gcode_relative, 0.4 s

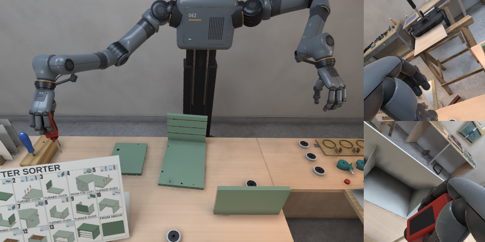R 637 -591 282, 4 -7 -100, 100 -2 4, 32, tips -2 22 120, 25 66 124, 6 76 125, -14 66 121. L 555 421 339, 11 3 -99, -96 -26 -11, 36, tips 17 -21 124, 26 -73 125, 6 -73 124, -15 -74 121. Base. Camera 1287 -111 830, -78 0 -62, -1 100 1

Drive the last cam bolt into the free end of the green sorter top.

T1 G91 G1 X-3.6 Y-32.2 Z-43.9 A0.0 B0.0 C0.0 S17.5
T2 G91 G1 X0.0 Y0.0 Z0.0 A0.0 B0.0 C0.0 S36.2
